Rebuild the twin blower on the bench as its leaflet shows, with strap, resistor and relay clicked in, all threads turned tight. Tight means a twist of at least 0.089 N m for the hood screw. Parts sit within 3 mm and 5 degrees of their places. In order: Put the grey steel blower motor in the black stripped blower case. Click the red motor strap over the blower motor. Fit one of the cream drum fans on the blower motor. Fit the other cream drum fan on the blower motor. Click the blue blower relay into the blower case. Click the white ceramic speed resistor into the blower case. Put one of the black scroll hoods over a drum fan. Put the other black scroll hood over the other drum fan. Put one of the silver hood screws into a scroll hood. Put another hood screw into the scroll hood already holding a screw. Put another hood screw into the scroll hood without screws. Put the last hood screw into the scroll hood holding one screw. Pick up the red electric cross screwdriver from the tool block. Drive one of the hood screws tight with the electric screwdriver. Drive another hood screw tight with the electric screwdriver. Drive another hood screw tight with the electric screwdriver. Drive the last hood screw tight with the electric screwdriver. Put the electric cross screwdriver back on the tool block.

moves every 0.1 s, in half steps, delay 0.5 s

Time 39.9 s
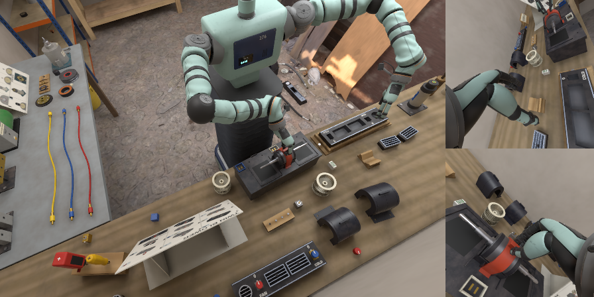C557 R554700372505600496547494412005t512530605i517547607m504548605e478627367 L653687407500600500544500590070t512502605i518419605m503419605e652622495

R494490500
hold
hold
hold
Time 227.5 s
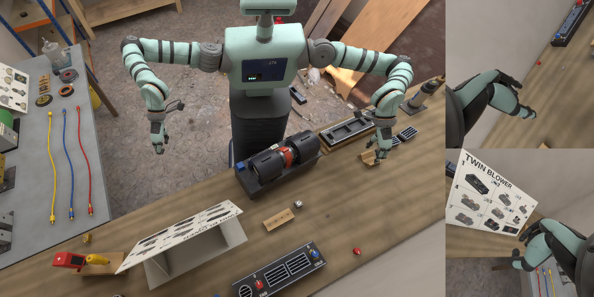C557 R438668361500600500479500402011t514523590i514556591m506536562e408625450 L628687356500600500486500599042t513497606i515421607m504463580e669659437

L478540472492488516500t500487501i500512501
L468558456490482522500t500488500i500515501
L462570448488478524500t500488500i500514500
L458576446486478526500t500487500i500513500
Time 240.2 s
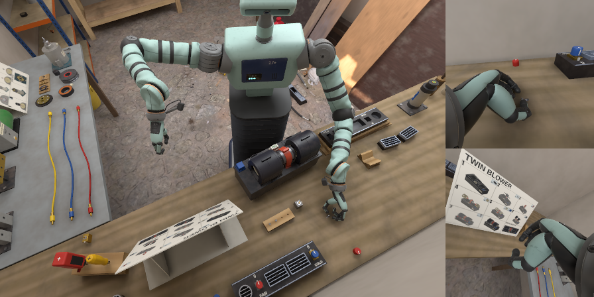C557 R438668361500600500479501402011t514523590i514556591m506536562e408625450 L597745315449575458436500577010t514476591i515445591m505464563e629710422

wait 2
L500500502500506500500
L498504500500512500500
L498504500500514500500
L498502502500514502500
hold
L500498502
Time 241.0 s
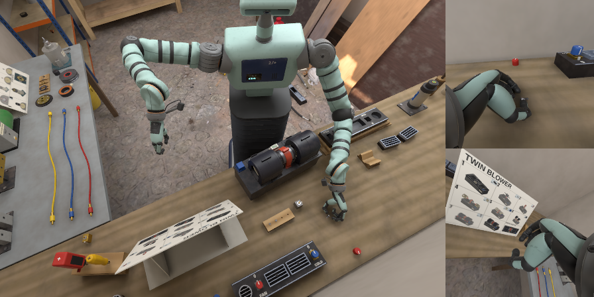C557 R438668361500600500479501402011t514523590i514556591m506536562e408625450 L596745315449575458436500577010t514476591i515445591m505464563e629710422

hold
hold
hold
hold
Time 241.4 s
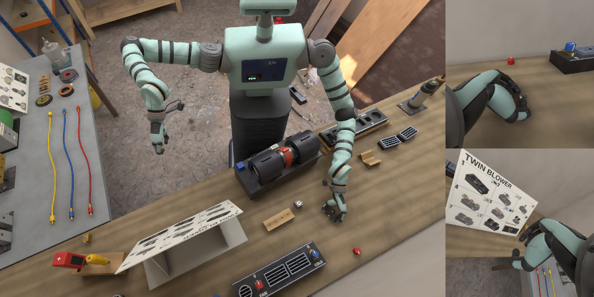C557 R438668361500600500479501402011t514523590i514556591m506536562e408625450 L596747315445574463444500583010t514476591i515445591m505464563e632707421

hold
Lt500495500i500505500
L502498502
hold
Li500505500
Li501505500
Lt500499500i501505500
Lt500497500
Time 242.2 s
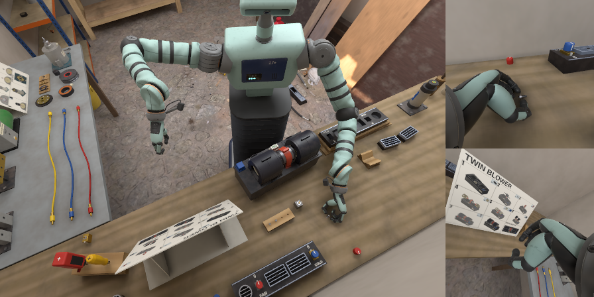C557 R438668361500600500479501402011t514523590i514556591m506536562e408625450 L596747315444574463445499583006t514474591i515447592m505464563e632707421

Lt500500499i500501499m500500499
Lt500499498i500502498m500500497
Lt500497498i500504498
Li500503499m500500497
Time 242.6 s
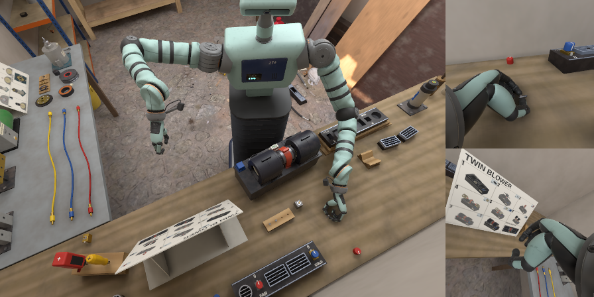C557 R438668361500600500479500402011t514523590i514556591m506536562e408625450 L596747315444574463445499583001t515471591i515452592m505464563e632707421

Lm500500497
hold
hold
hold
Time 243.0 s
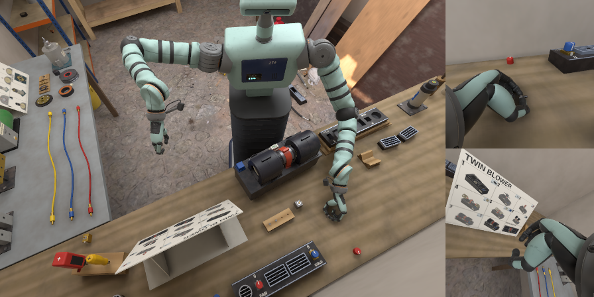C557 R438668361500600500479501402011t514523590i514556591m506536562e408625450 L596747315444574463445499583000t514472590i516454591m505463561e632707421

hold
hold
hold
hold
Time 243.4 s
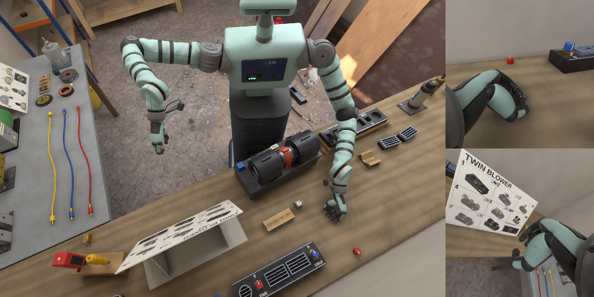C557 R438668361500600500479500402011t514523590i514556591m506536562e408625450 L596747315444574463445499583000t514471590i516454591m506463558e632707421

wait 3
L500494502
L500488502
L500482502
L500480502t500499500
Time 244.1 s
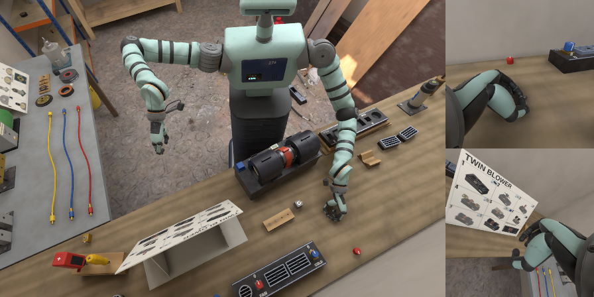C557 R438668361500600500479501402011t514523590i514556591m506536562e408625450 L596747315444574463445499583000t514471590i516454591m506463557e632707421

L502482502i500501500
Li500501500
Lt500497501i500502501m500500505
Lt500496501
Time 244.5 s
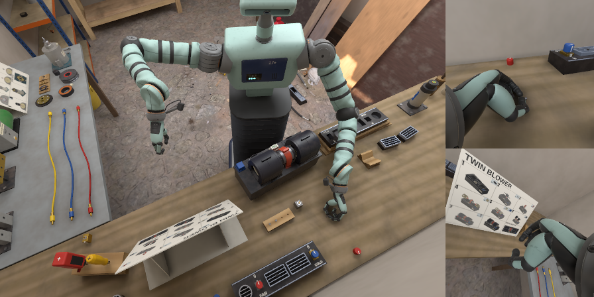C557 R438668361500600500479501402011t514523590i514556591m506536562e408625450 L596745315444574463445499583000t515469589i516456591m506463557e633707421

Lt500496501
Lt500498500
Lt501498499i501504498m500500499
Lm500500498
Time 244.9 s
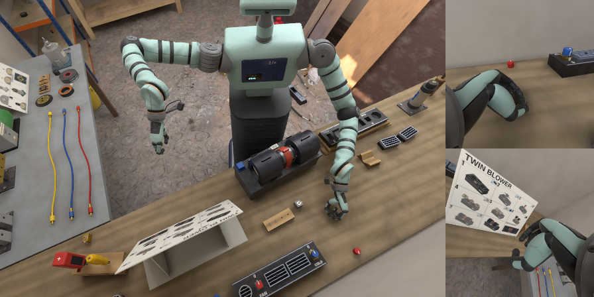C557 R438668361500600500479500402011t514523590i514556591m506536562e408625450 L596743315444574463445499583000t515468590i516457591m506464558e633706421

Li501503498m500500497
Lt500498498
Lm500500498e514482490
L500496502m500500498e530462480
Le534452476
Le532448474
Le526448472
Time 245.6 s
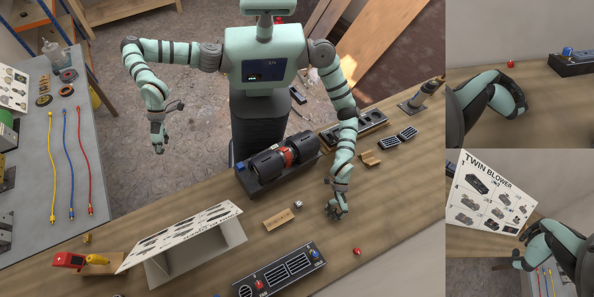C557 R438668361500600500479501402011t514523590i514556591m506536562e408625450 L596743315444574463445499583000t515467591i517458592m506464559e633706421

Le520448472
L502496502e512462478
Le504482488
hold
